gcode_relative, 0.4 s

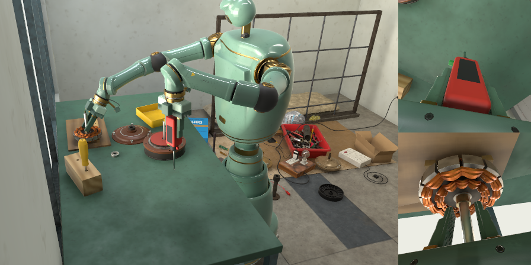R 746 -162 70, 55 7 -83, -10 100 1, 32. L 519 320 244, 1 0 -100, -40 92 0, 42. Base. Camera 931 1363 842, -38 -79 -47, -91 42 4

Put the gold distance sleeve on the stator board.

T1 G91 G1 X-5.2 Y-1.4 Z8.8
T2 G91 G1 X0.0 Y0.0 Z0.0 A0.0 B0.0 C0.0 S31.6
